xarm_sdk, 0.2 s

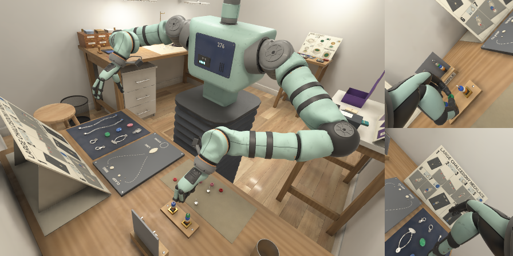R 414 -216 219, 0 0 -100, 100 0 0, 81, tips 13 -10 103, 18 89 104, 3 90 105. L 448 246 73, 0 0 -100, -100 1 0, 2, tips 15 -27 90, 15 -48 91, 6 -38 54. Base. Camera 727 472 582, -63 -52 -57, -69 72 10
right.set_servo_cartesian([413.5, -216.4, 218.8, -179.9, 0.0, 90.0])
right.set_gripper_position(850)
right.move_thumb(12.7, -10.3, 103.3)
right.move_index(17.8, 89.0, 104.3)
right.move_middle(3.4, 89.6, 105.3)
left.set_servo_cartesian([447.5, 246.3, 73.0, 179.7, 0.0, -90.7])
left.set_gripper_position(26)
left.move_thumb(14.9, -27.5, 89.6)
left.move_index(15.4, -47.6, 91.4)
left.move_middle(5.7, -37.6, 53.9)
base.move(0.0, 0.0, 0.0)

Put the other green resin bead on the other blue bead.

right.set_servo_cartesian([413.8, -216.6, 218.8, -179.8, 0.0, 90.0])
right.move_thumb(12.6, -10.3, 103.3)
left.set_servo_cartesian([469.5, 229.2, 69.2, 180.2, 0.1, -90.1])
left.set_gripper_position(5)
left.move_thumb(15.0, -30.3, 88.4)
left.move_index(16.1, -45.0, 89.8)
left.move_middle(5.7, -37.6, 53.8)
base.move(0.0, -0.1, 0.0)
